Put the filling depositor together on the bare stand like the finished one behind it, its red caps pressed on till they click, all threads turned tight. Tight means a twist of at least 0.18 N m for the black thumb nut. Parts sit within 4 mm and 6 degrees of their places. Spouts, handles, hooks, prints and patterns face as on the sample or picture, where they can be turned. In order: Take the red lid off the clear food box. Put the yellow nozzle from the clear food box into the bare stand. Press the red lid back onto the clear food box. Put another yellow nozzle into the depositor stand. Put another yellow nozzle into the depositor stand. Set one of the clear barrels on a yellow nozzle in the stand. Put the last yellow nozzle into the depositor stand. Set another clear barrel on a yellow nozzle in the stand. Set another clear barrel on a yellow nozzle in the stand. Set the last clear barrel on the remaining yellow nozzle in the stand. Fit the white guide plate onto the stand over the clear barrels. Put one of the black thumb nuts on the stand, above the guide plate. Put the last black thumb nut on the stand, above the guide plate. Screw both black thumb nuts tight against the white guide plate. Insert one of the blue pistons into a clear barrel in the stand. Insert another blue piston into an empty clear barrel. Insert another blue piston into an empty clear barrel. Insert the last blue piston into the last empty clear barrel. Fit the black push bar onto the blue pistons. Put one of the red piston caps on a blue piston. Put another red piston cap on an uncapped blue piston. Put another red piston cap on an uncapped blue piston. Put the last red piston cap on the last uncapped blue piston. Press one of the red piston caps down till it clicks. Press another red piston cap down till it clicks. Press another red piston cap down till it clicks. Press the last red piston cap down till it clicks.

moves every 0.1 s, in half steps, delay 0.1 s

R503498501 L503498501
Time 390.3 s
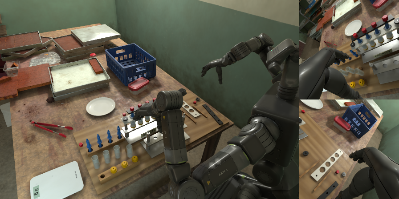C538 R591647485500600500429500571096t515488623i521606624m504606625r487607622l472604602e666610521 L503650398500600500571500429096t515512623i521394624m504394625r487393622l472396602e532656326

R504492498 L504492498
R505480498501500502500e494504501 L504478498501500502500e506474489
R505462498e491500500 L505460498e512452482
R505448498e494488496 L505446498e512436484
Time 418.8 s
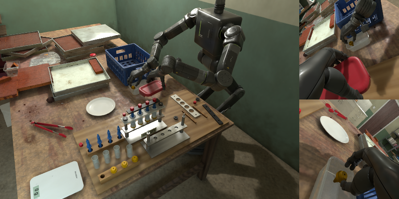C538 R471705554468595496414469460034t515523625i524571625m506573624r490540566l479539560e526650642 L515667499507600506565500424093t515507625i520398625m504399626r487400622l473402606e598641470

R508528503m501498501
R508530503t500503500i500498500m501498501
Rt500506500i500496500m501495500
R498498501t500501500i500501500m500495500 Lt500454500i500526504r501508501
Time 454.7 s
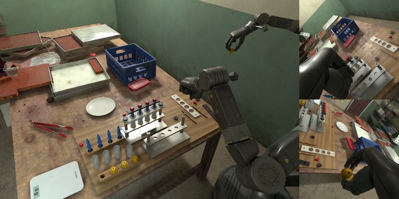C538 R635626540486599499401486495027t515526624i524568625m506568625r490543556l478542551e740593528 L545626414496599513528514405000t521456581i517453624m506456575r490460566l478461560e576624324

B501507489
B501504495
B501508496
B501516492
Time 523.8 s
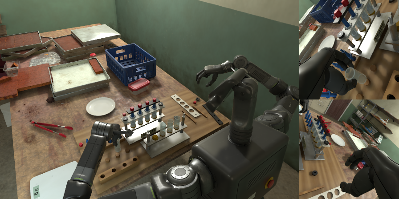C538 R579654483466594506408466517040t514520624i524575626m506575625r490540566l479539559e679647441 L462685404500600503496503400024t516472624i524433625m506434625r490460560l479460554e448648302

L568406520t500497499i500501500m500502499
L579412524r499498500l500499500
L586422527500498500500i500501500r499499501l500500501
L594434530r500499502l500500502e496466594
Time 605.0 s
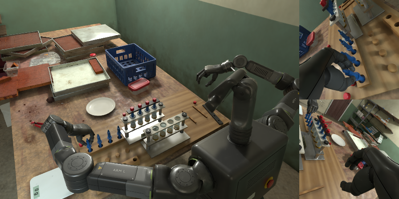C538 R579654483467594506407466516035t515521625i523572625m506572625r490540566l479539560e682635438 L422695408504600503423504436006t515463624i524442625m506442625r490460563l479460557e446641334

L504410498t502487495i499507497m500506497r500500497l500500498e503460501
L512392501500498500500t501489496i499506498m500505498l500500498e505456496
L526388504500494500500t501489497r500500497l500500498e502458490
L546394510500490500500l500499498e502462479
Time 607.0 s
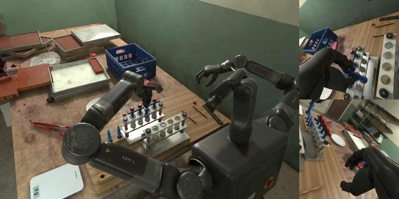C538 R580654483467594506407466517035t515521625i523572625m506572625r490540566l479539560e682634438 L500647429501600504471504404008t515465624i524442625m506441625r490458558l478460553e455605335

L613510529499474498500r500500501e565436574
L611514528499474498500t501494498i500503499e577438575
L610518526502476499500t501493498m500503499r500500499l500500499e584444577
L597532523502478499500t501492498i499504499m500503498r500499498e582458573
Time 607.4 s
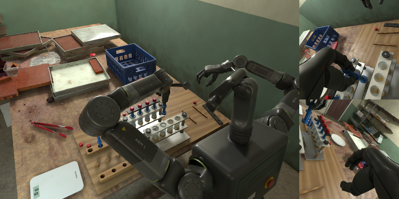C538 R580654483467594506407466517035t515521625i523572625m506572625r490540566l479539560e682634438 L523649435500600504487504401008t515465624i524441625m506441625r490459560l479460555e468592350

L578544518502482499500m500504498l500499498e571476567
L546536510r500499498l500499498e546492545
L519514503r500499498
L501500497t501493498m500503499
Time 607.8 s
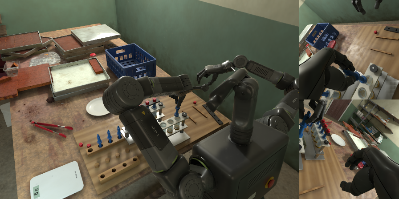C538 R580654483466594506407466517035t515521625i523572625m506572625r490540566l479539560e682634438 L539657440500600504499504400008t515464624i524441625m506441625r490458558l478459553e482586362

Lt501494498
Lt501495498r500501500
Li499503499r500501501l501500501
Lt501493498i499504499
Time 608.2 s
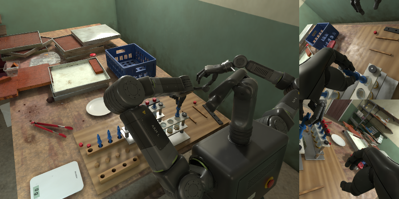C538 R580654483467594506407466516035t515521625i523572625m506572625r490540566l479539560e682634438 L539657440500600505499505400008t515464624i524441625m506441625r490457557l478459552e482586362

L500504496501500497500t501491497i499505498m500504498
L500510491t501488497i499506498m499505498r499499499l500500499
L500512491501500497500
L500510496t501488496i499506498
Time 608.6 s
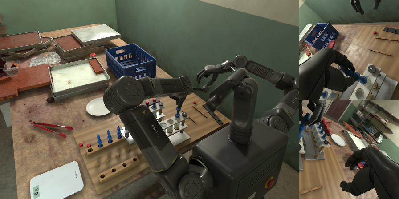C538 R580654483466594506407466517035t515521625i523572625m506572625r490540566l479539560e682634438 L540658439501600505499505400007t515464624i523442625m506442625r490458558l479459552e482586362

L497508499t501490497r500500499
L497508499t501492497i499505498m500504498
Lt501494498i499504499m501503499
hold
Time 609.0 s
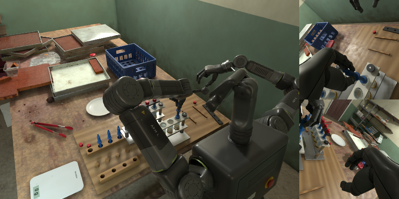C538 R580654483466594506407466516035t515521625i523572625m506572625r490540566l479539560e682634438 L540660439502600505499505400007t515464624i524442625m506442625r490457556l478459551e481587363

L501500497t501492498i499505499
Lm500504498
Li499504498
L498502496t500494499m500502499
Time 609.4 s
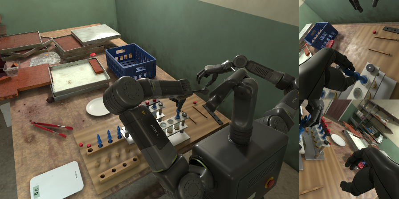C538 R580654483466594506407466517035t515521625i523572625m506572625r490540566l479539560e682634438 L540661439502600505499505400008t515464624i524442626m507441625r490457556l478459551e481587363

L498510496t500495499i500503499r500500501l500500501
L498522496t500494498
L498536496
L498546496t500496498r500500501e504512520
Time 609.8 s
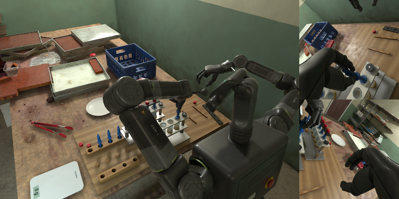C538 R580654483466594506407466516035t515521625i523572625m506572625r490540566l479539560e682634438 L540662439502600505499505400008t515464624i524442625m507441625r490457557l478459552e481588364

L498552496t500495499m499503499l501501501e503514523
L498550496t501492498i499504499m499504499l501500500e503516523
L500542496t502487496i498506498m499506498r500500499
L500536496t502488496l500499499
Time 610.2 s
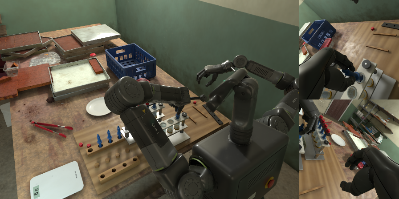C538 R580654483466594506407466517035t515521625i523572625m506572625r490540566l479539560e682634438 L540671439502600506499506400007t515464624i524442625m506441625r490458558l479459553e481590368

L500532496t501490497m500504498r500499498
L498530496t501491497i499505498l500500499
hold
hold
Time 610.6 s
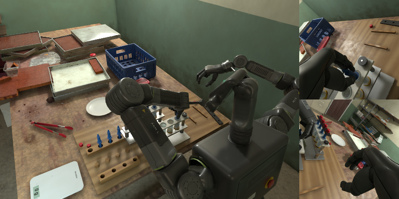C538 R580654483466594506407466516035t515521625i523572625m506572625r490540566l479539560e682634438 L540676439502600506499506400007t515463624i523442625m506442624r490457557l478458552e481593370

Lt501487496i499507498m500506498
Lt502483494i498510497m500508497
Lt502482494
L498506496t502483494
L498500496t501486495i499508497m500506498
L497498497t500494498i499504499m500503499
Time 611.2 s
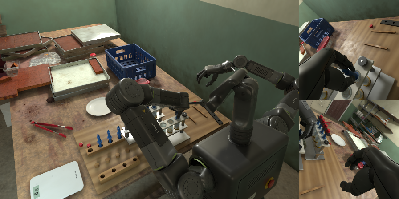C538 R580654483466594506407466517035t515521625i523572625m506572625r490540566l479539560e682634438 L540676439502600506499506400006t515463624i524442625m506442624r490457556l478459551e481593370

Lt500501500i499500500m500500499
L498500496t500501500i500499500m500499500
Lt500501500i500498500m500498500
Lt500502500i500498500m500498500
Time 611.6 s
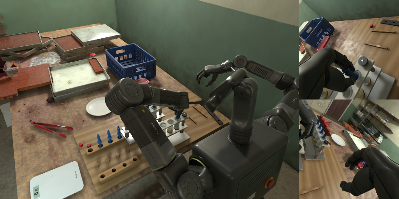C538 R580654483467594506407466516035t515521625i523572625m506572625r490540566l479539560e682634438 L540676439502600505499505400009t515465624i524441626m506441624r490457556l478459551e481593370

Lt500504500i500495500m500495500
Lt500506500i500493499m500493500r500500503l500501504
Li500495500m500495501r500502506l500501503
Li500498500m500498501r500504505l501502506
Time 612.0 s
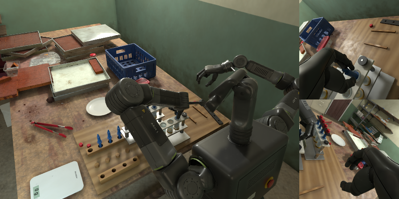C538 R580654483466594506407466516035t515521625i523572625m506572625r490540566l479539560e682634438 L540676439502600505499505400018t515469624i524436625m506436624r490457557l478459552e481593370

L499496498t500502500i500499500r500502505
L497472497t500502500r500501504l501501504
L491440495m500499500r500500502l500500502e501470467
L463424490r500500502e481470443
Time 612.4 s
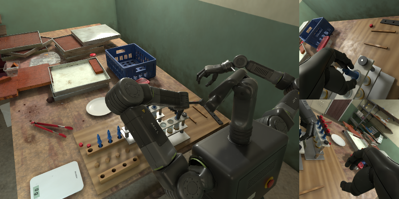C538 R580654483466594506407466516035t515521625i523572625m506572625r490540566l479539560e682634438 L539675439501600505499505400024t515472624i524433625m506434625r490460564l479461558e481592369

L430432481e456484425
L399456475e435508417
L388476473e431522419
L386494474e434534424
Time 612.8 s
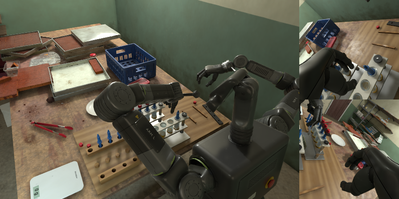C538 R580654483466594506407466516035t515521625i523572625m506572625r490540566l479539560e682634438 L525662436502600506499506400025t514473624i524433625m506433625r490460566l479461559e470590351

L386502474e438540425
L385510472499502503500e444546427
L386512474e445558430
L386516474e447570434
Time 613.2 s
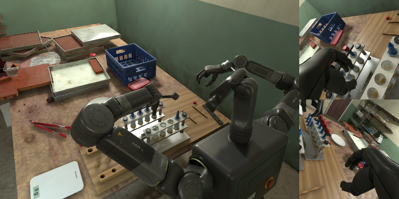C538 R580654483466594506407466517035t515521625i523572625m506572625r490540566l479539560e682634438 L505662431502600505499505400025t514473624i524433625m506433625r490460566l479461559e461597340

L387522471
L387524471
L388528473500502500500
L390530474e482550453
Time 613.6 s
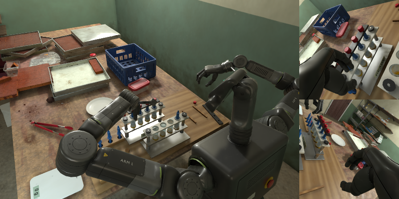C538 R580654483466594506407466517035t515521625i523572625m506572625r490540566l479539560e682634438 L482667426501600505498505400025t514473624i524433625m506433625r490460566l479461559e452610327

L390534474501502502500e487542455
L391536476e490538463
L393542475
L395546476
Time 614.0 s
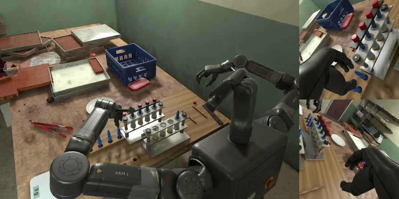C538 R580654483466594506407466516035t515521625i523572625m506572625r490540566l479539560e682634438 L457675421501600505497505400025t514473624i524433625m506433625r490460566l479461559e448622316

L397552475499502503500
L414562479
L434574483e495528502
L461556491
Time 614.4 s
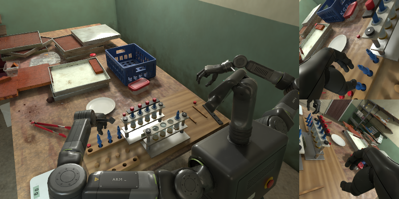C538 R579654483467594506407466516035t515521625i523572625m506572625r490540566l479539560e682634438 L440685417501600505496505400025t514473624i524433625m506433625r490460566l479461559e447628314

L485526496
L499502498
hold
hold
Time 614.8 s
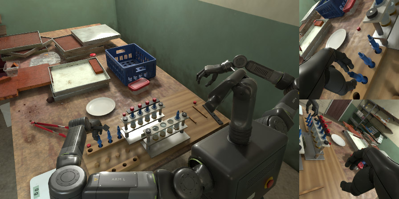C538 R579654483467594506407466516035t515521625i523572625m506572625r490540566l479539560e682634438 L434692416500600505496505400025t514473624i524433625m506433625r490460566l479461559e446630315

L501510497
L503524497t501498501i500501501m500503500
L503524497t501496501i500507501m500505500
L501514497t500496500i500505500m500505500
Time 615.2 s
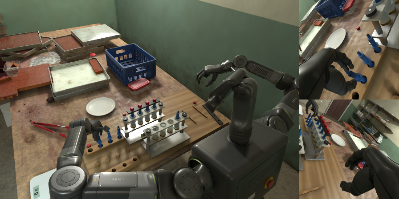C538 R579654483467594506407466516035t515521625i523572625m506572625r490540566l479539560e682634438 L435695416500600505496505400025t515473624i524433625m506433625r490460566l479461559e446631315

L500504500t500494500i500507500m500505500
Lt500495500m500505500
Lt501490497i499506498m500505498r500500499
Lt500498500i500502500m500502500r500500501
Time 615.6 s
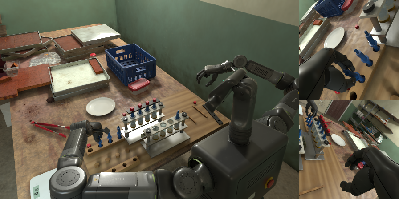C538 R579654483467594506407466516035t515521625i523572625m506572625r490540566l479539560e682634438 L435697416500600505496505400011t515467625i524441626m506440626r490460566l479461559e446632315

L501498497t500493498i499505499m500503499r500500499
L501486497t501486495i499509497m500507497r500500497l500500498
L501468497t502482493i498510496m500509496l501500497
L502442499t502487495i499507497m500506497r500500497
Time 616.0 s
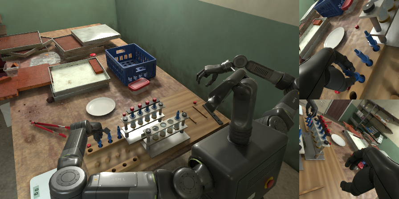C538 R579654483467594506407466516035t515521625i523572625m506572625r490540566l479539560e682634438 L435696416500600505496505400007t515465624i524443626m506442625r490460565l478461559e446632315

L502420499t502490497i498505498m500505498r500500497l501499498e502476495
L509402500r500500497l501499498e507470495
L523394503r500500497l500500498e508460499
L546400506r500500497l500500498
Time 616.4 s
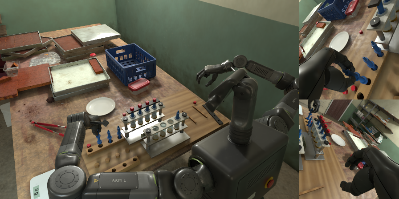C538 R579653483467594506407466516035t515521625i523572625m506572625r490540566l479539560e682634437 L435682416500600505496505400007t515464624i524443625m506442625r490460561l479460555e447627313

L566410510
L583424514500498500500t501490497i499505498m499504498r500499498l500499498
L594436515
L601448516t501491497l500499498e511460519
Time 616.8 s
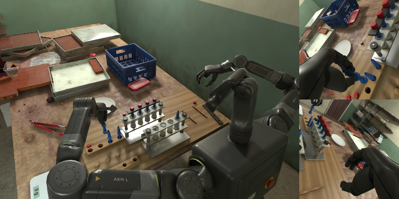C538 R579654483467594506407466517035t515521625i523572625m506572625r490540566l479539560e682634438 L447664418500600505497505400007t515465624i523443625m506442625r490460558l479460553e448620314

L606456517t502489497i499506498m500505498r499499499e513454525
L608464518t502488496i499507498l500499499e516452530
L610470517499498498500t502487496r500499499e518452536
L610476517t502488496r500498499e520452541
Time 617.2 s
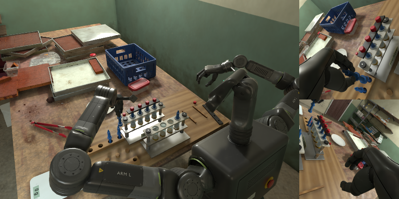C538 R580654483467594506407466516035t515521625i523572625m506572625r490540566l479539560e682634438 L470655422500600505497505400007t515464624i524443625m506442625r490459557l478458551e452609320

L611478519t501489497i499506498e525448546
L611482519t501490497
L613486518t501491497i499505498m500504498
L613492518502498499500t501492498
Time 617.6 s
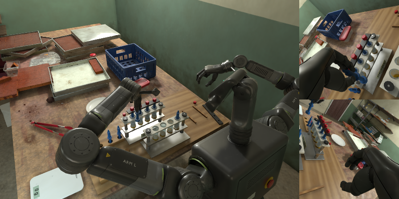C538 R580654483467594506407466516035t515521625i523572625m506572625r490540566l479539560e682634438 L489651426500600504498504400007t515464624i524443625m506442625r490457556l478458551e456602327

L613496518t501493498i499504499m500503499e548446564
L613500518
L613504518t501493498
L600518515500498500500t501494499r500500501l500500501
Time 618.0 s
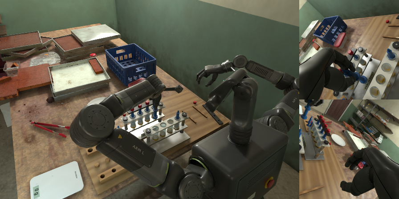C538 R580654483467594506407466516035t515521625i523572625m506572625r490540566l479539560e682634438 L512651430500600505499505400008t515465624i524443626m506442625r490457556l478458551e465591340

L582534512t501495499i499503499m500502499e552474562
L555536506t501496499r500501502l501501502e538484547
L527520501t501497499i499502499m500501499r500501502l501501502e519494524
L505504498t501498499r500501503l501501503e503500507
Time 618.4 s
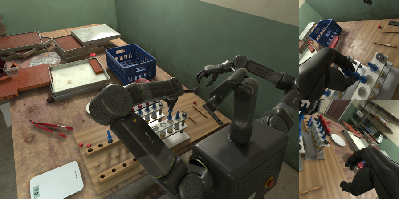C538 R580654483467594506407466517035t515521625i523572625m506572625r490540566l479539560e682634438 L529656433499600505500505400008t515465625i524443626m506442625r490457557l478458552e475586352

Li500501500m500501500r500501503e500500500
Lt501495499i500502500m500502500l500501502
Lt501491498i499505499m500504499r499500500l500501500
Lt501490497i499506498m500504498r500499498l500499498
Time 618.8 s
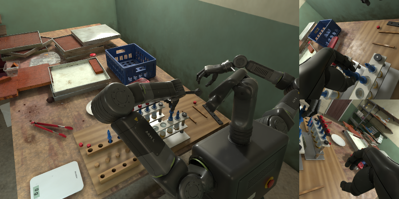C538 R580654483467594506407466516035t515521625i523572625m506572625r490540566l479539560e682634438 L530657433500600505500505400009t515465624i524442626m506441625r490459561l479460555e475586353

Lt501493498i499505498m500503498r500499497l501499498
Lt501495499i499503499m500502499l500499498
L497496497t501497499i499502499m500501499
Lm500501500r500500501l500501501
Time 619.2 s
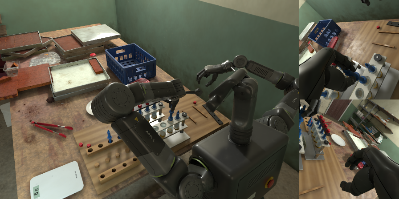C538 R580654483466594506407466516035t515521625i523572625m506572625r490540566l479539560e682634438 L530657433500600505500505400008t515465624i524443626m506442625r490458558l479459553e475586353

Lt500498499r500501502l501501502
Lt500496499r500501503l501501503
Lt501494498i499504499m500503499r500500501l500500501
L501500497t501492498r500499499l500499499
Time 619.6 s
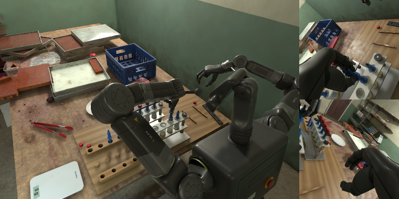C538 R580654483466594506407466516035t515521625i523572625m506572625r490540566l479539560e682634438 L530657433500600505500505400009t515466624i524442626m506441625r490459560l479460555e475586353

L502506495r500499497l500499498
L504512494m500503498l500499498
L502514495t501494498l500499498
L499512498t501495499m500502499
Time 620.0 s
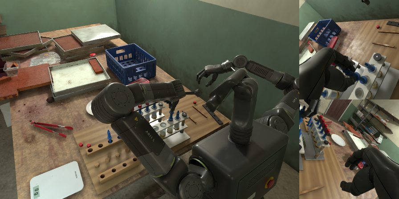C538 R580654483466594506407466517035t515521625i523572625m506572625r490540566l479539560e682634438 L530658432500600505500505400008t515465624i524442626m506442625r490458558l478459553e475586353

L497508499l501500500
L497506499
L498504496
Lt500496499i500503499r500500501
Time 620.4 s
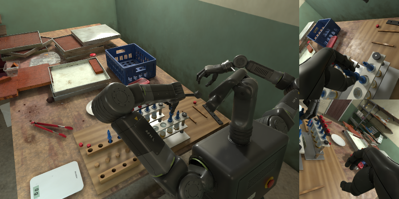C538 R580654483466594506407466517035t515521625i523572625m506572625r490540566l479539560e682634438 L530660433500600505500505400008t515465624i524442626m506442625r490458558l479459552e475587354

Lt500497499m500501500l500501501
Li499502499r500501502l500501502
Lt500498499r500501502l500501502
L499498498500500496500t500497499r500501502l500501502
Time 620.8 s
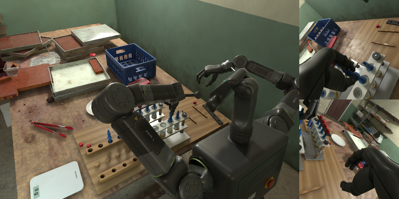C538 R580654483466594506407466517035t515521625i523572625m506572625r490540566l479539560e682634438 L530661432500600505500505400008t515465624i524442626m506442625r490458559l479460554e475587354

L498492496499500492500t501494498i499504499m500502499l500500501
L498490496498500490500t501489497i499505498m500504498r499499499l500499499
L498494496t501488496i499506498m500505498r500500497l501499498
L499502498i499506498r500499497l501499498
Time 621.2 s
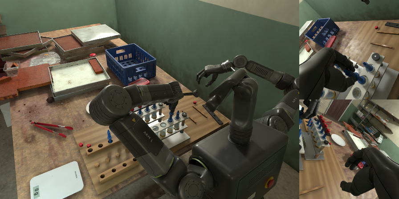C538 R580654483467594506407466516035t515521625i523572625m506572625r490540566l479539560e682634438 L530660432505600504500504400007t515465624i524443625m506442625r490458560l478459554e473588353

L499506498r500499497l500499498
L499504498i499507498l500499498
L498502496t501490497
hold
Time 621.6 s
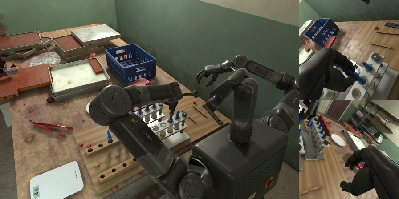C538 R580654483466594506407466516035t515521625i523572625m506572625r490540566l479539560e682634438 L530661433505600504500504400007t515464624i524443626m506442625r490458557l478458552e473589354

hold
L499494494503500497500t501491497i498505498m500504498r500499499
L499490494506500493500t501492498
Li499505498m500504499
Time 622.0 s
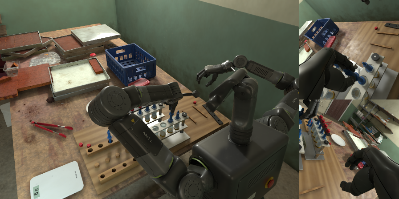C538 R580654483466594506407466517035t515521625i523572625m506572625r490540566l479539560e682634438 L530660432506600505500505400007t515464624i524443626m506442625r490457556l478458551e472589353

L498500496
L499504498t501491497
L499506498t501492497
L499504498t501493498i499504499m500503499e503496501
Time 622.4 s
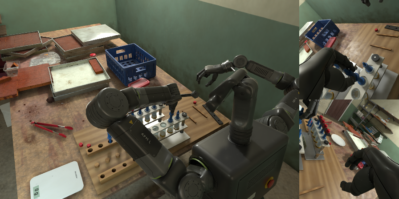C538 R580654483466594506407466516035t515521625i523572625m506572625r490540566l479539560e682634438 L530660432508599507500507400007t515464624i524443625m506442625r490457556l478458551e471590352

Lt501494499
Lt501492498i499505498m500503498
hold
Lt501494498i499504498m500502499
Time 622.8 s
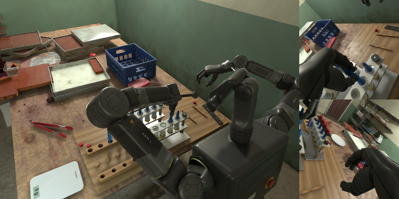C538 R580654483466594506407466516035t515521625i523572625m506572625r490540566l479539560e682634438 L530661432508599507500507400007t515465624i524443625m506442625r490457556l478458551e472589352

L499506498i499504499r500501501
L498514496t501492498i498505499m500504499
L498526496500500500500t501489497i498507498m499505498r499500500
L498538496m499506498
L498550496t501490497m500505499
